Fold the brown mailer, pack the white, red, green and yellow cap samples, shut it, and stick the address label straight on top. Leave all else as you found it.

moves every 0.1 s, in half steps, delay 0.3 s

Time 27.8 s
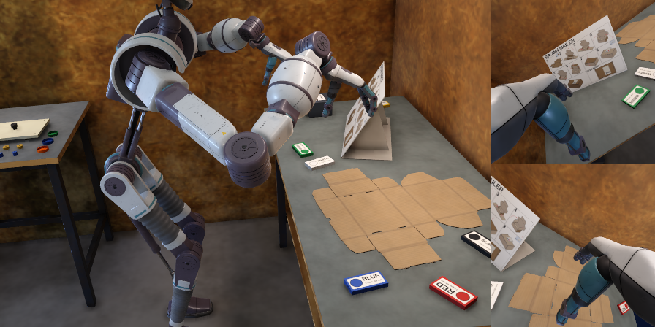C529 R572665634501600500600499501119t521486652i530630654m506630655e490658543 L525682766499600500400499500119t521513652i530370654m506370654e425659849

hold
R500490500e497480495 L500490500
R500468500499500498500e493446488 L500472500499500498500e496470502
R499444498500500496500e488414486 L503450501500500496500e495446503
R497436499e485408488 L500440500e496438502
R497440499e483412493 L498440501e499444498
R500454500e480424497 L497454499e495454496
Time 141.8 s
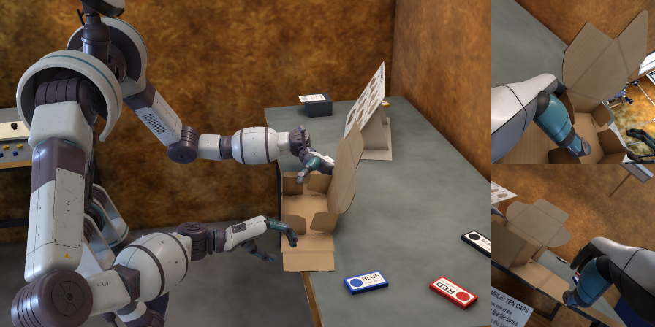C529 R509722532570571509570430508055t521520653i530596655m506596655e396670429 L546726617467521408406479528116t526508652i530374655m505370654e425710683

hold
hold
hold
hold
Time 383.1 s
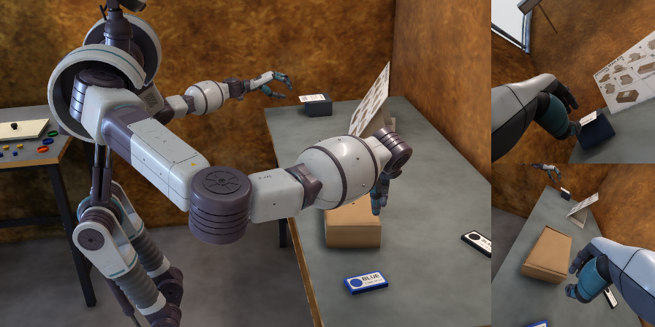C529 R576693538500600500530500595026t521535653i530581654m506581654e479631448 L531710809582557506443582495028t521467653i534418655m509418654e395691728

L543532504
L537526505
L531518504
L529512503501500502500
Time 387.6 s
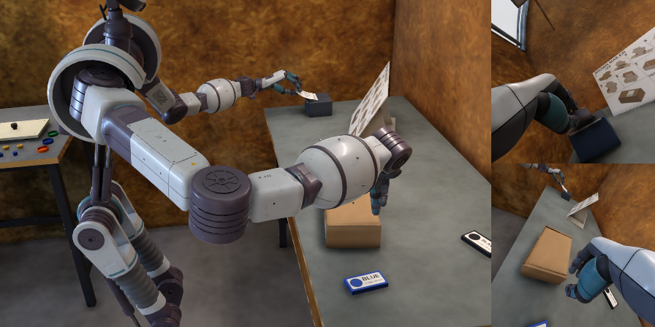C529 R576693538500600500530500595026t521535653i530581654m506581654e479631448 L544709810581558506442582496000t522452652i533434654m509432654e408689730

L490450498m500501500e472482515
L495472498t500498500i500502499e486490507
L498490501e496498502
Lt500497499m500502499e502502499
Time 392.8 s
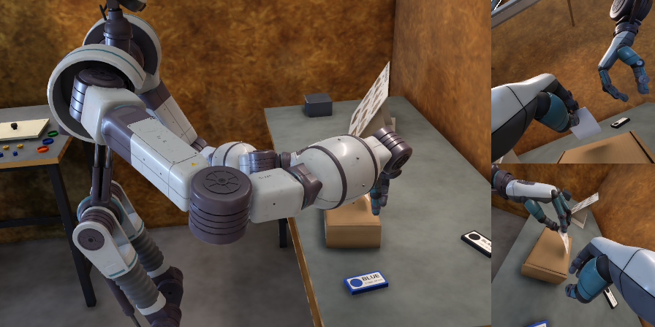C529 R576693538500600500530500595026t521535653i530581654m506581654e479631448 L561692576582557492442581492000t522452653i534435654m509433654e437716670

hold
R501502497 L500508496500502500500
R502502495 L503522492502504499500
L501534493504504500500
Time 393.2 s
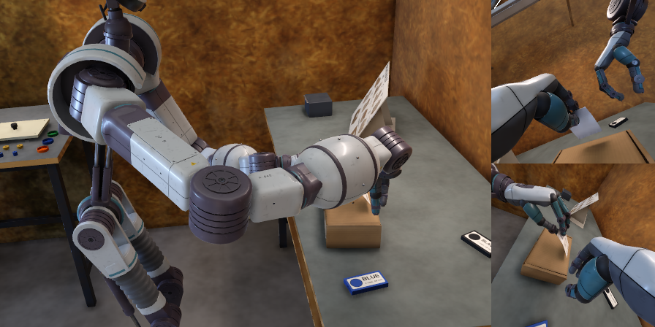C529 R576693538500600500530500595026t521535653i530581654m506581654e479631448 L561693575582557491442581492000t522452653i534435654m509433654e437716669

R501500497 L498538496
R499504512 L493534499502502499500
R499512532 L490532498
R499520555 L489532501
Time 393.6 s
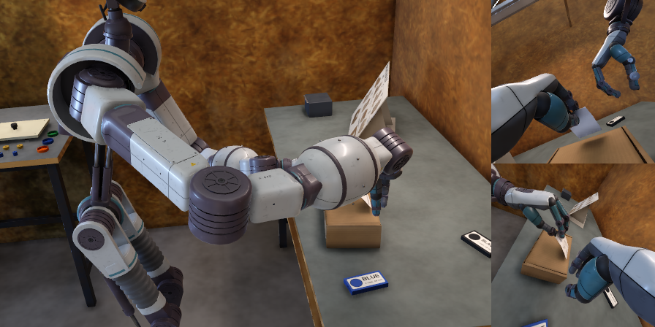C529 R576693537500600500530500595026t521535653i530581654m506581654e479631448 L562697574582557491442581494000t522452653i534435654m509433654e436716669

R501522563 L490532503
R501522565 L490530503
R500522564e527510529 L491526500
R500524564e528508531 L490524498
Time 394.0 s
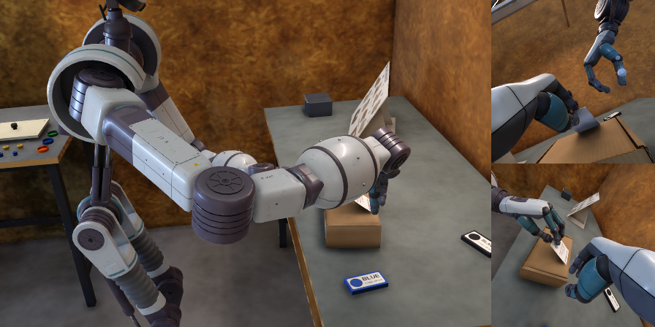C529 R576695542500600500530500595026t521535653i530581654m506581654e481633451 L560704574582557490443582495000t522452653i534435654m509433654e433717670

R501522563 L491522500
R501522565 L491520500
R501522565 L492520502
R500522561 L492516502
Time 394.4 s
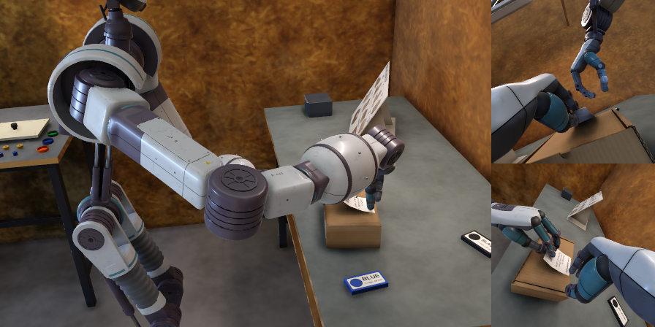C529 R576700555499600500530500595026t521535653i530581654m506581654e487635457 L558709574582557490443582495000t522452653i534435654m509433654e430718671

R499518550499498498500
R500512534
hold
R499502503 Lt500496498
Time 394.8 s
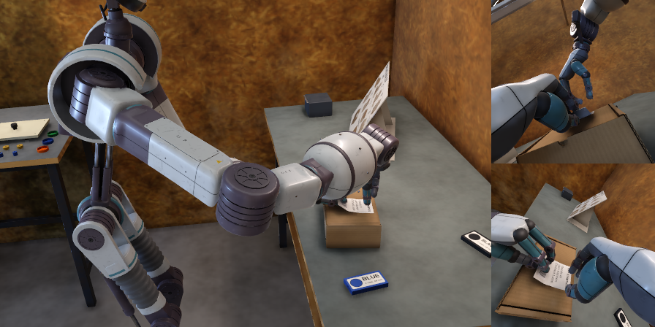C529 R576704568499600500530500595026t521535653i530581654m506581654e492638464 L556713574582557490443582495000t522452653i534435654m509433654e428719671

hold
hold
hold
R494512501 L497500499
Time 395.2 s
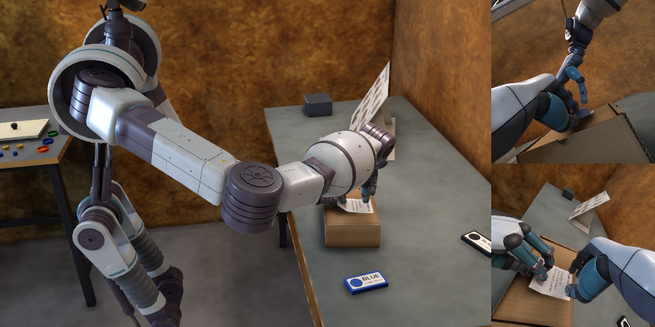C529 R576706573500600500529500596026t521535653i530581654m506581654e494640467 L556713574582557490443582495000t522452653i534435654m509433654e428719671

R489524501e495504496 L493500499
R485532501e493506495 L491500500
R487528500500502500500 L494498501
R489524501 L496498500
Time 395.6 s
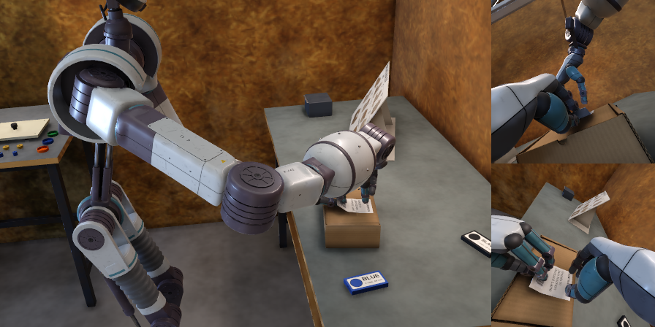C529 R576706573500600500529500596026t521535653i530581654m506581654e493640467 L556713574582557490443582495000t522452652i534435654m509433654e428719671

R496522500
R500520500
R500522500i500500501
R500522500
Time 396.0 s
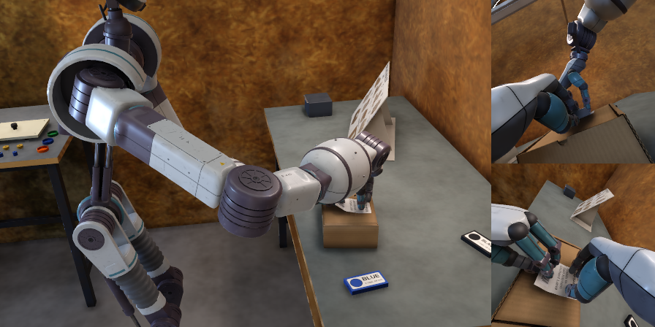C529 R573712573500600500530500595026t521535653i530581654m506581654e492641466 L555713574582557490443582495000t522452652i534435654m509433654e427719672

Ri500501501m500501501
Ri500502501
Rt500502500i500503501m499502501
Rt500503500m499503501 L503498501
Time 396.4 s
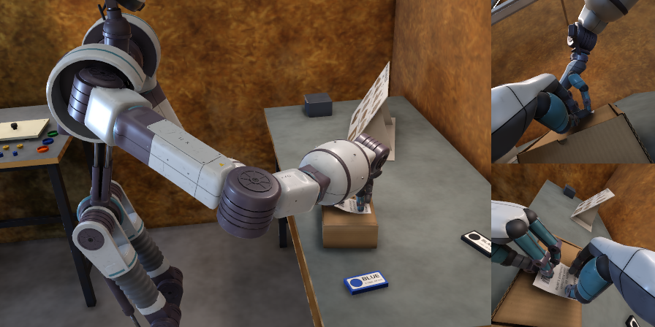C529 R573713573500600500530500595026t522533653i530579654m506580654e492642467 L554713574582557490443582495000t522452652i534435654m509433654e427719672

Ri500504501 Lt500498500i500501500
Lt499500500i500501500m500501500
Rm500503501 Lt500501500i500499500m500499500
Rt499503500i500504501
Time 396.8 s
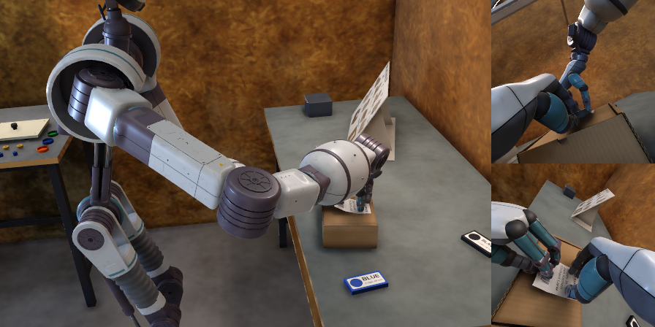C529 R573713573500600500530500595026t521533653i530579654m506580654e492642467 L554713574582557490443582495000t522452652i534435654m509433654e427719672

Rm500503502 Lt500501500i500498500m500498500
Ri499505501 Lt500501500i500498500m500498500
Lt500506500i500494500m500495500
Rm501503502 Lt500507500i500492500m500494500
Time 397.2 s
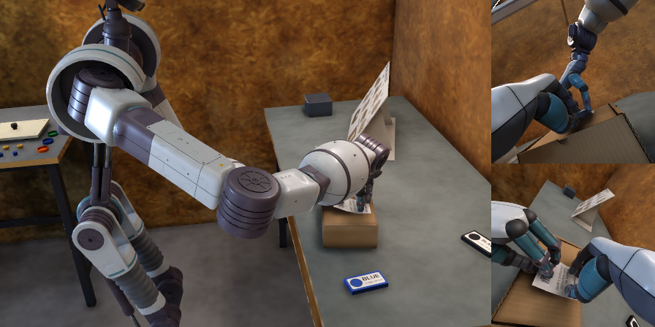C529 R573713573500600500530500595026t521534653i530580654m505581654e492642466 L554713574582557490443582495000t521453653i534435654m509432655e427719672

Lt500508500
Lt500507500
R499522498i500504501m500504502 L500498500t500509501i500496500m500497500
L496496500t500511501i500496500m500496500
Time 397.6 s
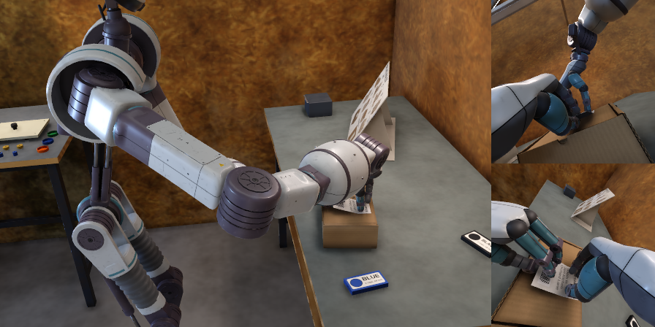C529 R573713573500600500530500595026t521534654i529581654m506581654e492642466 L554713574582557490443582495008t521457653i534429654m509428654e427719672

L491492500501502502500t500511501
Rt499503499i501504501 L488492502501504502500t499510501
L480490501
L470490502
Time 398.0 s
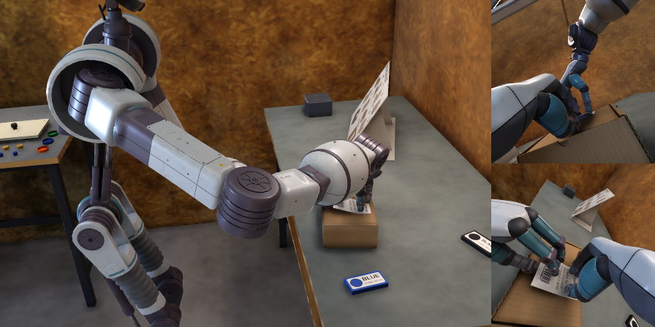C529 R573713573500600500530500595026t522535654i529581655m506581654e492642466 L554712575582557491443582495018t522462652i534424654m509423655e427719672

Rt499501500 L462486502t499511500i500495500m500496500
Rm499505502 L460484501m500495500
R504522495t498499500m499505502 L460468501
Ri499504501m499505502 L463448503t501500500
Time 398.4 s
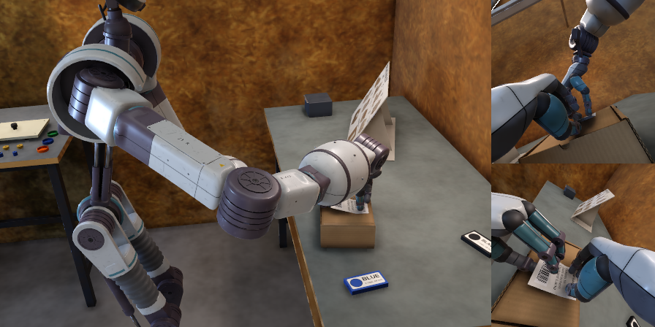C529 R573713574500600501530499595023t522537653i531581654m506580654e492642466 L552711575582557490443582496026t521468653i534422654m509421655e426719674

Rt498497501 L478430518t501498500i500495500m500495500
R503522496498500501500t498496501 L489426544503500501500t501501500i500492500m500492500
L503434573503502501500t500505500i500489500m500490500
Rt499495501 L514450595504502500500t500509500i500489500m500489500
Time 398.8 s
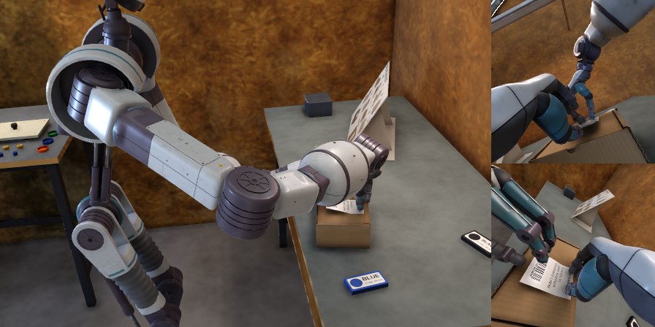C529 R573713573500600501530499595023t521538653i530581655m506581654e492643466 L544704576582557489443582497039t521477653i534417654m509417655e422719676

Rt499494501m500504502 L522466606504502500500t500510500i500489500m500489500
Rt499493501 L526472609504502500500t500511500i500489500m500489500
L527470610504502500500t500511500i500489500m500489500
Rt499493501 L526468609506502499500t500507500
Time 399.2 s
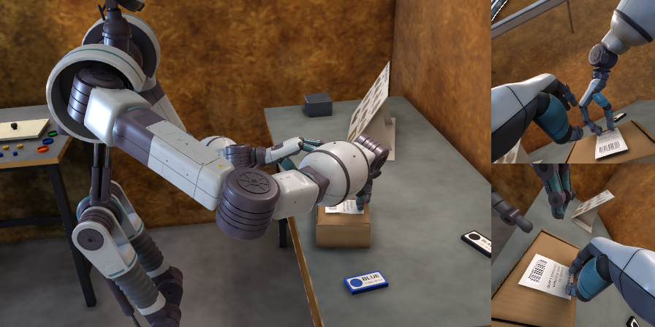C529 R573713573500600501530499596023t521538653i530582655m506582655e492643466 L543691588581557490442582499053t521480653i534406654m509406655e424714688

Rt499493501 L525470607506502499500t500503500
Rt499493501 L525472602504502500500
Rt499493501 L522476588503502501500
L517482566503502501500
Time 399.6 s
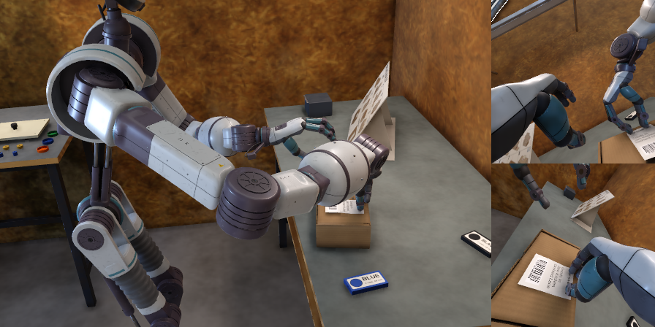C529 R573713573500600501530499595024t521537653i530581655m506581655e492643466 L548684610582557490443582503079t521492653i534393655m509393655e424703709

L512490539
Rt499493502 L507498517
hold
Ri499503501
